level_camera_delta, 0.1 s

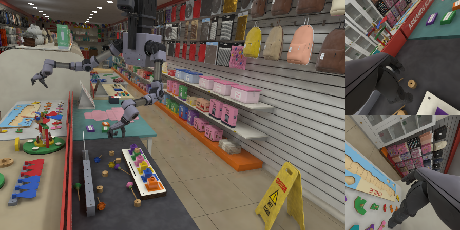R -1140 417 2010, -13 82 56, -99 -16 1, 96, tips 15 -12 123, 26 105 124, 5 106 125, -16 106 122, -40 102 103. L -327 621 1446, 0 100 0, 99 0 -15, 64, tips 15 -7 124, 24 -86 126, 5 -86 125, -11 -40 66, -27 -38 59. Base. Camera 745, 2 28 96, 100 -8 0

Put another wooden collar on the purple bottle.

R500500500 L485518496500472500501t500499500i500500500m500500500r500500499l500500500 B500500500
